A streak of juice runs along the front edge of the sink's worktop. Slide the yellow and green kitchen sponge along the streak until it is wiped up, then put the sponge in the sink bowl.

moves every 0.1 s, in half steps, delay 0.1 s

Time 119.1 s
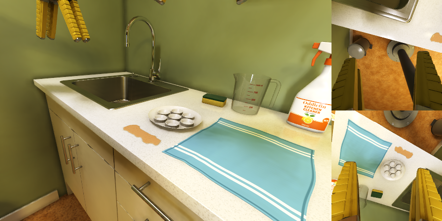C522 R512481329500600500406500535110e584435283 L425501380500600500594500465110e340453385

hold
R504504508500504500500
R509510518502510500500
R517520537502520498500
R524530553502530498497
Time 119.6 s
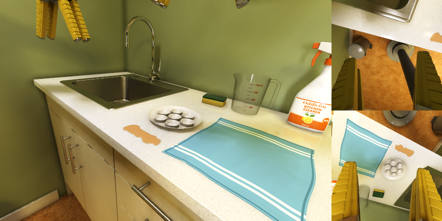C522 R514483333500600501410500543110e584436284 L425501380500600500594500465110e340453385

R530538567504538498500
R537544577506544498500
R539546583508546498500
R539546585508548498496
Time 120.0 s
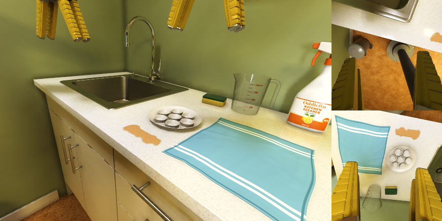C522 R522492350502600503428499569107e583443289 L425501380500600500594500465110e340453385

R539546585508548498500e489542530
R539546585508546498500e487544532
R539548583508546498500
R539548585508548500496
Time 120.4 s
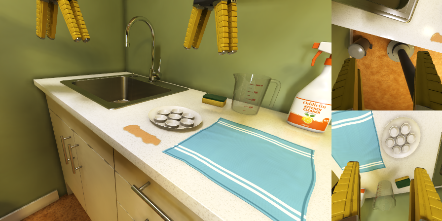C522 R531504370505600507461495592101e580451296 L425501380500600500594500465110e340453385

R539546585510548500500
R539546585510548500500
R539546585510546500500
R539548585510546500497e467548539
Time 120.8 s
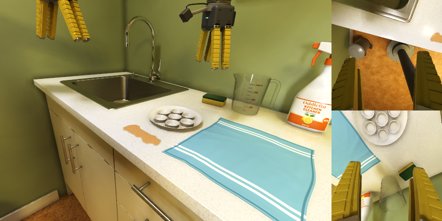C522 R539513387506599510491491599099e574459304 L425501380500600500594500465110e340453385

R539548585512548500500
R539546585512548502500
R539546585512546502500
R537544585512544502497
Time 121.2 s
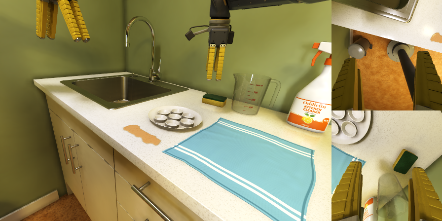C522 R547523405508599514527485595096e564469314 L425501380500600500594500465110e340453385

R534540573510540500500
R526530559508532500500
R517520541508522500500
R511512528506514500500
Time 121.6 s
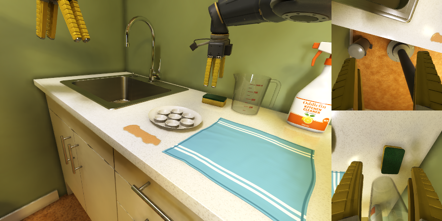C522 R553530418510598516549481585094e553473322 L425501380500600500594500465110e340453385

R507508516504508500500
hold
hold
R500502500
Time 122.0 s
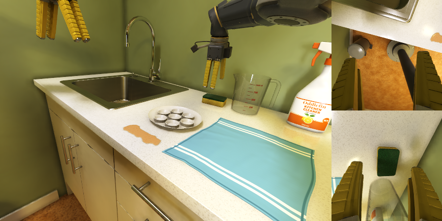C522 R554531420511598517552480583094e550474324 L425501380500600500594500465110e340453385

R500522508
R499544516
R499560518500498500500
R501566516
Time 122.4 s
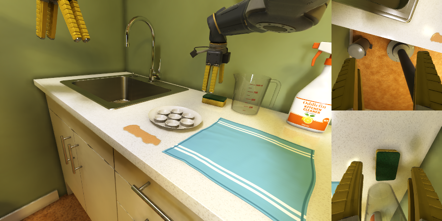C522 R554540423510598517551480583094e545478326 L425501380500600500594500465110e340453385

R502562512
R502548508502500498460
R502526504500500498460
R502510502500500500460
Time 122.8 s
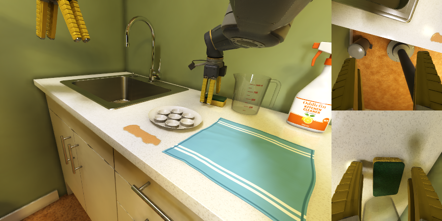C522 R554550425511598517551480583093e538483329 L425501380500600500594500465110e340453385

R500500502
R502500498500500500461
hold
hold
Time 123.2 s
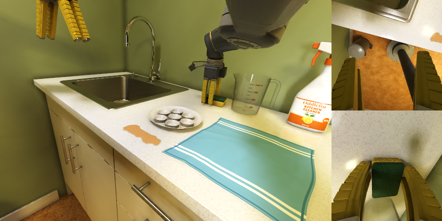C522 R554550425511598517551480583055e538483329 L425501380500600500594500465110e340453385

hold
hold
R498480498
R496458496
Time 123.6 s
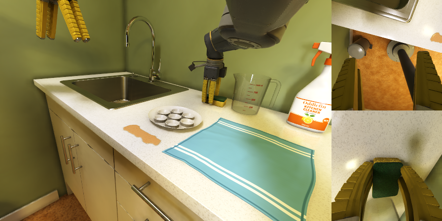C522 R554549424511598517551480583053e539482329 L425501380500600500594500465110e340453385

R490438488e547478480
R483432475
R471450459500502500500
R460476447500504500500
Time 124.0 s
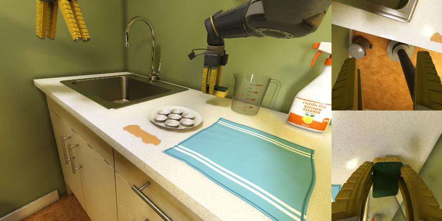C522 R551536419511598518552479583053e552477322 L425501380500600500594500465110e340453385

R462496451
R471502463498502502500
R485502479
hold
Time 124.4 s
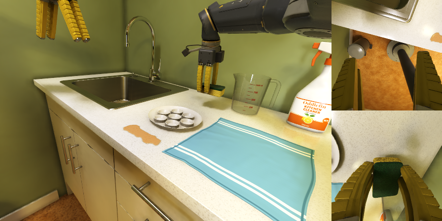C522 R544535411512598518553479582053e559478317 L425501380500600500594500465110e340453385

hold
hold
R488500488
R475502469500502500500
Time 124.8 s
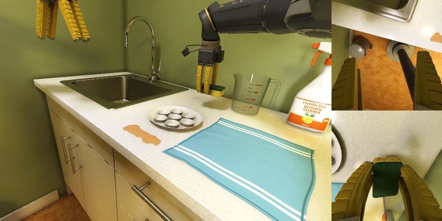C522 R543535410511598517553479582053e560478316 L425501380500600500594500465110e340453385

R460504449500504500500e529514473
R448504434500504500500e533516469
R441502424500504500500e531512469
R437502418498506502500e527510471
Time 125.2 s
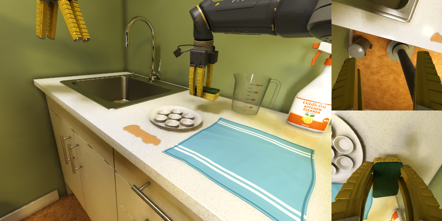C522 R533536396512598518555478580053e567481310 L425501380500600500594500465110e340453385

R435504416498506502500e523498477
R433504416498506502500e519486483
R433502414498506500500e514492488
R433504414498506500500
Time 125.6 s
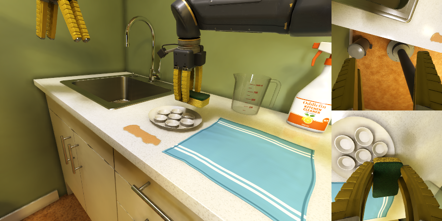C522 R519536378513598518559478578053e571480306 L425501380500600500594500465110e340453385

R435504414498506502500
R435504416498506502500e500490504
R433504416e494486510
R433504416496504500500e485500516
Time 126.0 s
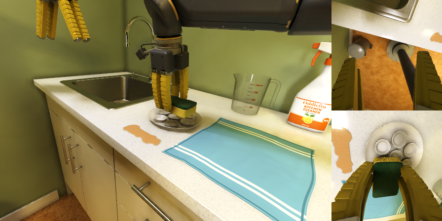C522 R504537359513598517562478575053e572479306 L425501380500600500594500465110e340453385

R437510418498506502500e481500519
R442520426498506502500e479498521
R458536449
R477552473498502500500e486522510
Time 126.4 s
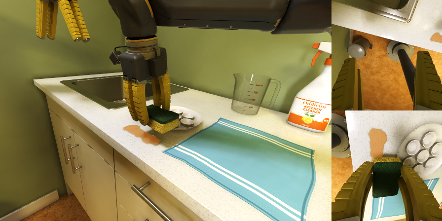C522 R493542344514598516565479573053e568480310 L425501380500600500594500465110e340453385

R490554488e492514506
R496546496e496514500
R500526500
hold
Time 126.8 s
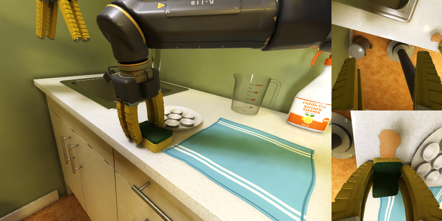C522 R492551342514598516565479573053e566483310 L425501380500600500594500465110e340453385

R500502500
hold
R498502502
R486502514
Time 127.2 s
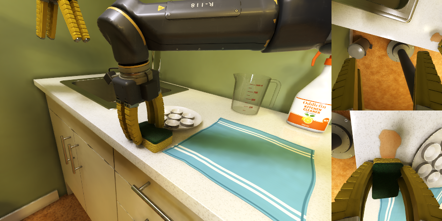C522 R491551342514598516565479573053e566484310 L425501380500600500594500465110e340453385

R471502527
R459500539
R452500544
R448502546e447486542
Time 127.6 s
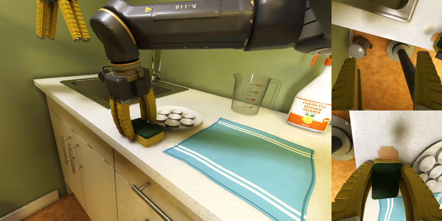C522 R483551350514598515565479573053e558484317 L425501380500600500594500465110e340453385

R448502546e445480542
R448500546
R448500546
R448500546
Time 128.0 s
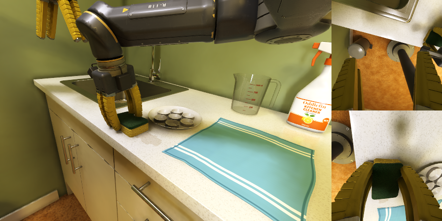C522 R472551360514598515565479573053e545481326 L425501380500600500594500465110e340453385

R450502544
R461502537
R473500525
R486500514
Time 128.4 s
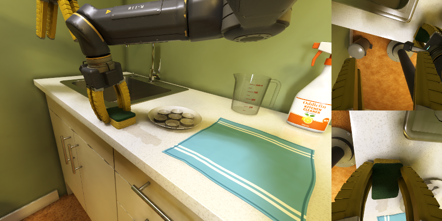C522 R463551368514598515565479573053e536481330 L425501380500600500594500465110e340453385

hold
hold
hold
R500502500500500500531
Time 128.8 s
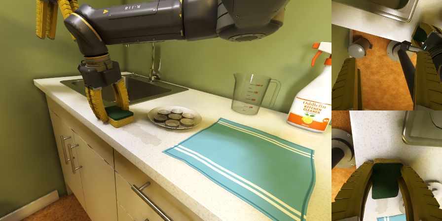C522 R463551368514598515565479573053e535481331 L425501380500600500594500465110e340453385

hold
hold
hold
hold
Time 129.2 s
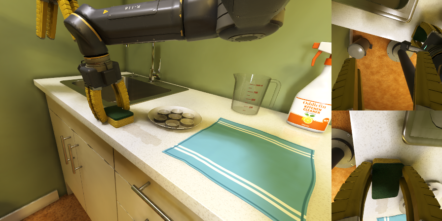C522 R463551368514598515565479573071e535481331 L425501380500600500594500465110e340453385

hold
hold
hold
R500486500
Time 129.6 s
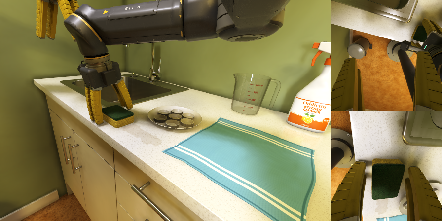C522 R463551368514598515565479573084e535481331 L425501380500600500594500465110e340453385

R498464496
R496438490e506464502
R499418484
R513412470
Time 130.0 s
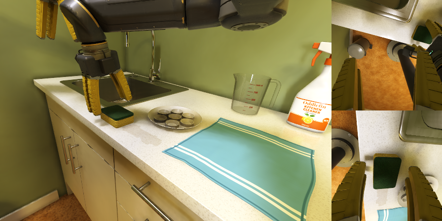C522 R462539366514598516565479573084e536473331 L425501380500600500594500465110e340453385

R530418451
R544426437
R553428426
R559436420e604484441 L504522502504492506500
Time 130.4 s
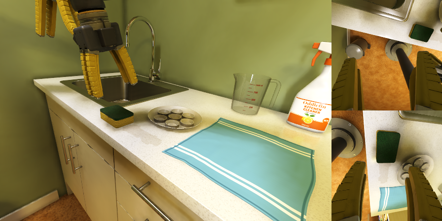C522 R471524353519597511565479573084e544459328 L425500380503600498593497464110e338453384

R563448422 L518518495504486506500
R563456424 L528520491504476504497
R563454424 L538530487502464502500
R561454424 L551538484500456502494
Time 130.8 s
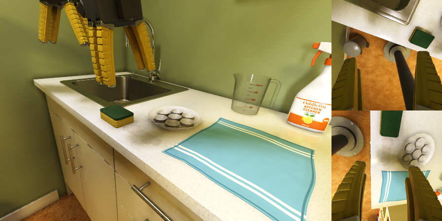C522 R485513336514598516565479573084e562454315 L431505378500600500598500481110e346456388

R558458428 L557542482500452500500
R550464438 L559546480500450500500
R538474453e537490459 L559546478500450498497
R523484471 L559546480500450498494
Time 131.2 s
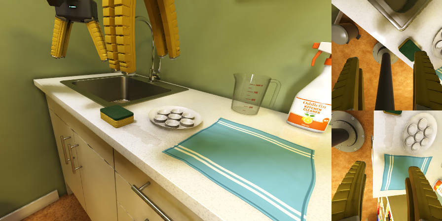C522 R496505323514598516565479573084e573449304 L444515374500600500598500519101e360465393

L557546480500450500500
L557544480500450500497
L559546480500450498500
L555542482500452498500e560556500
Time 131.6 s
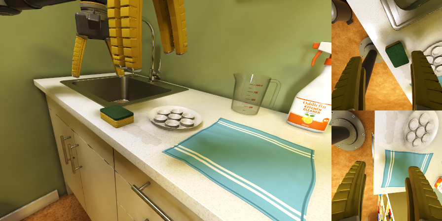C522 R497504322514598515565479573084e574449303 L457525370500600500584501554096e375475395

L547536484500458500500e552550498
L536528487502468500497
L524518493502480498500
L514510496500490498500
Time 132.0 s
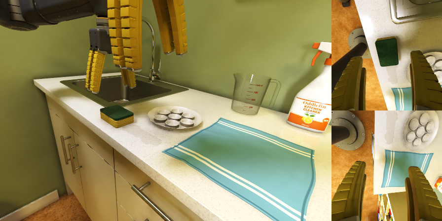C522 R497504322514598515565479573084e574449303 L465531367500600500568500573093e384483395

R500500500 L504504498
hold
L500500500500500500500
hold
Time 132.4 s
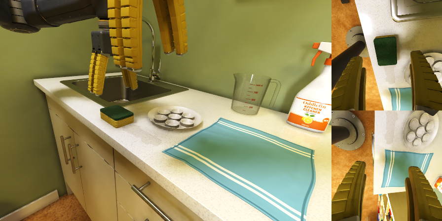C522 R497504322514598515565479573084e574449303 L465532367500600500567500575093e385484395

L502512496
L506534492
L508556490
L506568492
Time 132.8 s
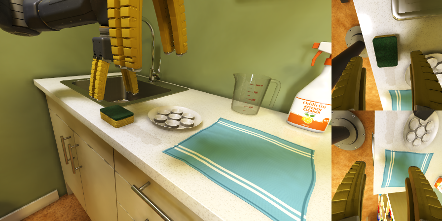C522 R497504322514598515565479573084e574449303 L467539365500600500567500574093e386488394

L504566494
L502554498e496540490
L500538500500500498462
L498518500
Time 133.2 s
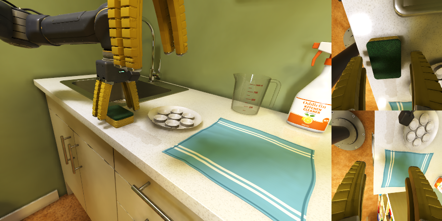C522 R497504322514598515565479573084e574449303 L467551365500600500567500575093e385496392

L500504500
hold
L500500500
hold
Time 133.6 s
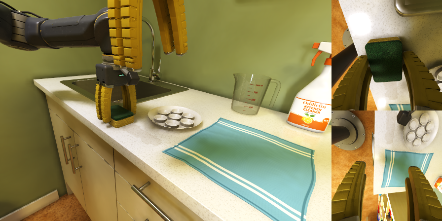C522 R497504322514598515565479573084e574449303 L467551365500600500567500575057e385497392

hold
hold
hold
L500478500
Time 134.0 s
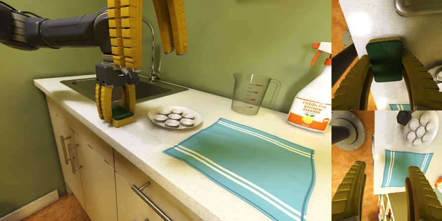C522 R497504322514598515565479573084e574449303 L467551365500600500567500575057e385497392

L500454502
L498436514500494500500
L495430530500488502500
L492452548500480502500
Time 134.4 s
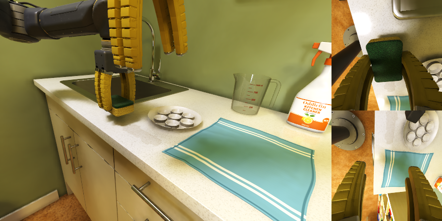C522 R497504322514598515565479573084e574449303 L467539368500600500563500577057e385488394

L490480558500474500500e476492501
L490496554500476500500
L493502538500482500500
L497502518
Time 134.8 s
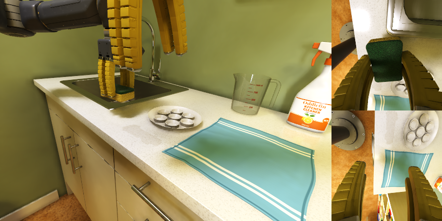C522 R497504322514598515565479573084e574449303 L465536379500600500549500587057e380487394

L498500506
hold
L500500500
L500500502500498500500
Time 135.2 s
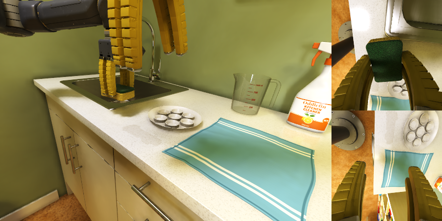C522 R497504322514598515565479573084e574449303 L464536380500600500549500587057e380487394

L497500516500492500500
L493502534500486500500
L490502554500478500500
L488502570500470500500
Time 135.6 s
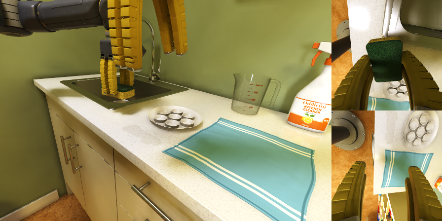C522 R497504322514598515565479573084e574449303 L463537387500600500539500592057e378487394

L487502578502466500500
L485502584502464500500
L485502584502462500500e492506498
L485502584500462500500
